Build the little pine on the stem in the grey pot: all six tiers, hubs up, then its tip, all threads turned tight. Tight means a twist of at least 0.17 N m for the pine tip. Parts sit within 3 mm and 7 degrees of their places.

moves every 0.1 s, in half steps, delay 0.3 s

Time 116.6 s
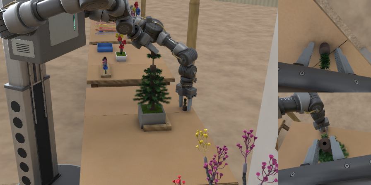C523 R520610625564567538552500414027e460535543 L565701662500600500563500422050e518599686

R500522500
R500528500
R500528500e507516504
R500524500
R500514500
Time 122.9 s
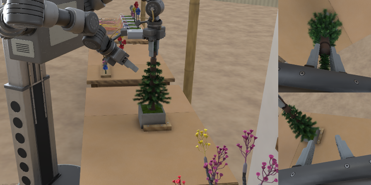C523 R495610568564567539552500414050e419541491 L518615624500600500566500575024e513526682

hold
hold
hold
hold
L500500500500548500500
L500502500500596500500
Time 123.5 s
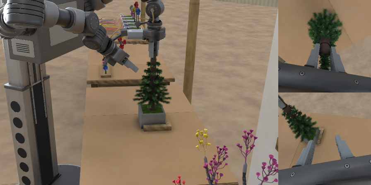C523 R495610568563567539552500414050e419541491 L518615624500600500566500575024e513527682

L500502500500616500500e491484495
L500502500500618500500
L500502500500620500500
L500502500500620500500e489482493
L500502500500620500500
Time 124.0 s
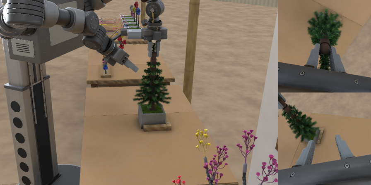C523 R495610568564567538552500414050e419541491 L518615624500600500598500520024e512525682

L500502500500618500500
L500502500500616500500e489484493
L500502500500618500500
L500502500500618500500
L500502500500618500500
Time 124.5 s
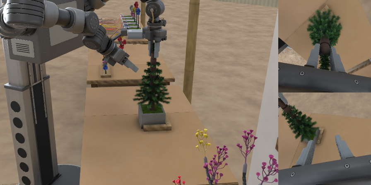C523 R495610568564567539552500414050e419541491 L518615624500600500563500422024e510521681

L500502500500618500500e499498498
L500502500500620500500
L500502500500620500500e502504501
L500502500500618500500
L500502500500616500500
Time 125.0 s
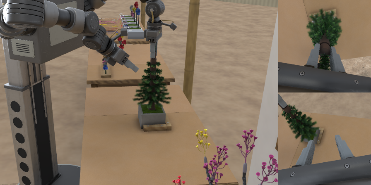C523 R495610568564567539552500414050e419541491 L518615624500600500461500408024e508518679

L500502500500618500500e506506502
L500502500500618500500
L500502500500618500500
L500502500500620500500e502504501
L500502500500618500500
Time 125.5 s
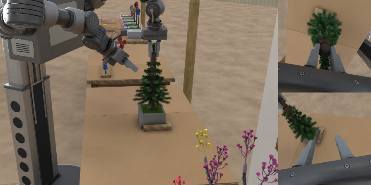C523 R495610567564567539552500414050e419541491 L518615624500600500400500491024e508518679

L502502501500618500500e502502501
L502502501500618500500e502504501
L502502501500616500500
L502502501500610500510
L502502501500570500509
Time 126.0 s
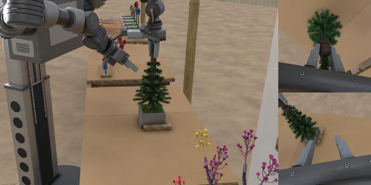C523 R495610568564567539552500414050e419541491 L518616624500600500446500584024e508517679

L502502501500526500500
L502502501500504500500
L500500500500492500500
L498498499500454500500
L498496499500412500500
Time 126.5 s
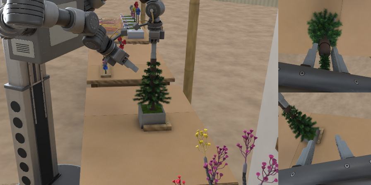C523 R495610568563567539552500414050e419541491 L518616624500600500507500600033e507517679

L500498500500390500500
L502500501500386500500e509512506
L500500500500388500500
L498500499500386500500
L498500499500388500500
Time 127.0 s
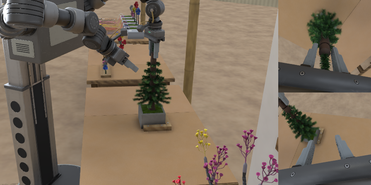C523 R495610568564567539552500414050e419541491 L518616624500600500446500584033e509519680

L500500500500388500500
L501500502500386500500e507512504
L499500502500386500500
L498500499500386500500
L498500499500388500500
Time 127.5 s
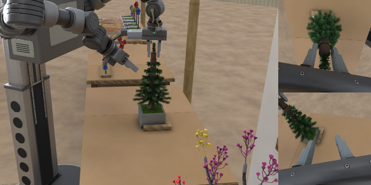C523 R495610568563567539552500414050e419541491 L518616623500600500400500497033e511524681

L500500500500386500500
L502500501502388501500e502506499
L500500500502388501500e495490495
L500498500500386500500
L498500499500386500500e501504502
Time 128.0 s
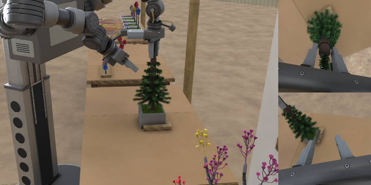C523 R495610568563567539552500414050e419541491 L518616624500600500452500412033e514528683

L500502500500388500500e497494497
L502500501500386500500
L500498500500386500500e502502501
L498500501500386500500
L500500500500388500500e495492497
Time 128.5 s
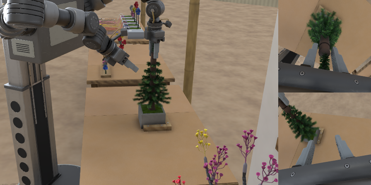C523 R495610568563567539552500414050e419541491 L518616624500600500551500414033e513527682

L500500500500388500500
L500498500500388500500
L498500501500386500500e498496499
L499500502500386500500
L500498500500388500500e501500498
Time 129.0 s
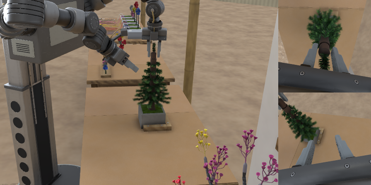C523 R495610568563567539552500414050e419541491 L518615623500600500600500500033e513527682

L500500500499394502467
L500500500499432502500
L500502500500474500500
L500500500
hold
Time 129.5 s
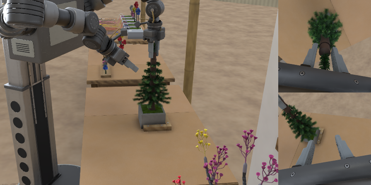C523 R495610567564567539552500414050e419541491 L518616624500600500555500583026e514528682

hold
L500500500500550500500
L500500500500600500500e491484495
L500500500500622500500
L500500500500622500500
L500500500500622500500e491482495
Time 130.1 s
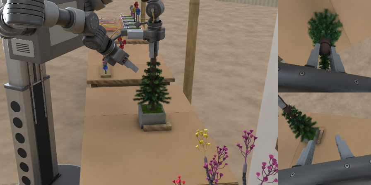C523 R495610568563567539552500414050e419541491 L518616624500600500570500572024e514528683

L500500500500622500500
L500500500500620500500
L500500500500622500500e489482495
L500500500500622500500
L500500500500622500500e488480493
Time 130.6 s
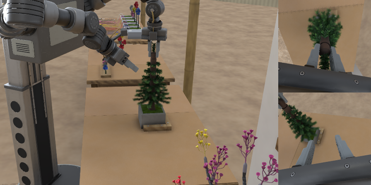C523 R495610568564567539552500414050e419541491 L518616624500600500595500469024e512524681

L500500500500622500500
L500500500500622500500
L500502500500624500500
L500502500500622500500e498498499
L500502500500620500500
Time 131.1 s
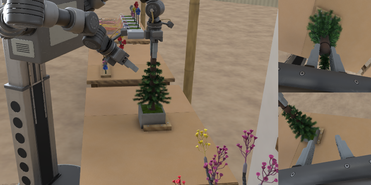C523 R495610568564567539552500414050e419541491 L518616624500600500514500401024e509519680

L500502500500622500500e500500500
L500502500500622500500
L500502500500622500500
L500502500500622500500e505508503
L500502500500622500500
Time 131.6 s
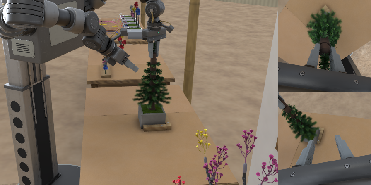C523 R495610568564567539552500414050e419541491 L518616624500600500417500444024e508518679

L500502500500622500500
L500502500500622500500e502502501
L500502500500622500500
L500502500500622500500
L500502500500622500500
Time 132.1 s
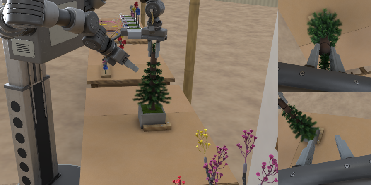C523 R495610568564567539552500414050e419541491 L518616624500600500413500550024e507517679

L500502500500616500510
L500502500500574500500
hold
hold
L500500500500492500500
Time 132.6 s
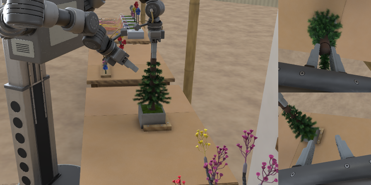C523 R495610568564567539552500414050e419541491 L518616624500600500501500600024e506515678

L500498500500454500500
L500498500500412500500
L500500500500390500500e509512506
L500500500500388500500
L500500500500388500500
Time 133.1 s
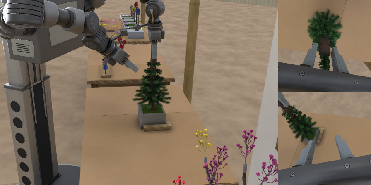C523 R495610567564567539552500414050e419541491 L518616624500600500484500599034e506516678

L500500500500386500500
L500500500500386500500
L500500500500388500500e509512505
L500500500500388500500
L500500500500388500500
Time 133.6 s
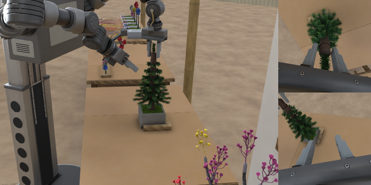C523 R495610568563567539552500414050e419541491 L518616624500600500407500536034e509520680

L499500502500386500500
L500500500500386500500e505512503
L498500499500386500500
L498500499500386500500
L500500500502386501500
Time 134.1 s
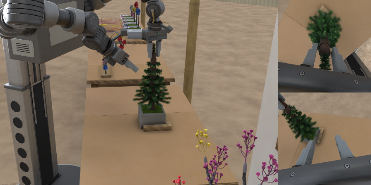C523 R495610567563567539552500414050e419541491 L518616624500600500421500438034e512524682

L500500500502388501500e504506499
L500500500500388500500e496490499
L499498502500388500500
L499498502500388500500
L500500500500386500500e500500500
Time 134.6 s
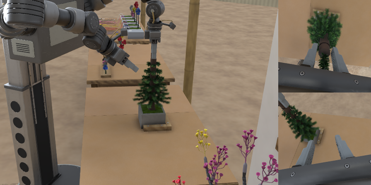C523 R495610568563567539552500414050e419541491 L518616623500600500513500401034e514528682

L500502500500386500500e495490497
L500500500500386500500
L498500499500386500500e502506501
L500500500500386500500e497494497
L499498502500388500500
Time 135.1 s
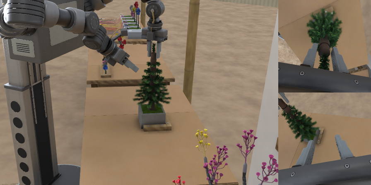C523 R495610568563567539552500414050e419541491 L518616624500600500592500461034e513527682

L500498500500388500500e504506501
L500502500499386502500
L500500500500394500466
L500500500500432500500
hold
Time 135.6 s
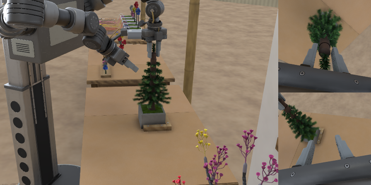C523 R495610568564567539552500414050e419541491 L518616624500600500580500559034e514528682

hold
hold
hold
L500500500500550500500e494488498
L500500500500600500500
L500500500500620500500e490482497
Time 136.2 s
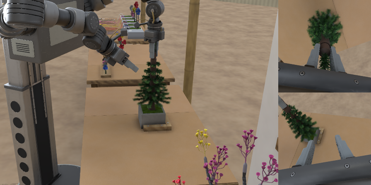C523 R495610568563567539552500414050e419541491 L518616624500600500551500586023e515530683

L500500500500620500500
L500500500500620500500
L500500500500622500500e491480495
L500500500500624500500
L500500500500624500500
